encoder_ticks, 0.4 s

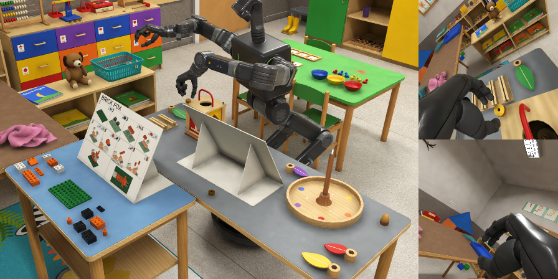R joints 138 85 -111 137 21 -70 79, 513 -374 1071, 73 -22 -64, 61 -19 77, 26, tips 15 26 124, 24 67 126, 6 67 126, -10 41 66, -21 40 60. L joints 123 39 -100 115 99 -51 15, 445 28 936, 0 0 -100, -46 89 0, 34, tips 16 -22 125, 24 -71 126, 6 -71 125, -10 -40 64, -22 -40 57. Torso joints 171. Base. Camera 1268 1744 1812, -41 -76 -51, -88 47 2
3616,3015,790,3602,2287,1252,2950,26,15,26,124,24,67,126,6,67,126,-10,41,66,-21,40,60,3450,2494,912,3359,3178,1472,2215,34,16,-22,125,24,-71,126,6,-71,125,-10,-40,64,-22,-40,57,171,0,0,2048

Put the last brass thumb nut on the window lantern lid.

3615,3015,790,3602,2286,1252,2951,26,15,26,125,24,67,126,6,67,126,-10,41,66,-22,39,59,3454,2493,911,3358,3183,1472,2214,34,15,-22,125,23,-71,126,6,-71,125,-10,-40,66,-21,-39,59,172,0,0,2048
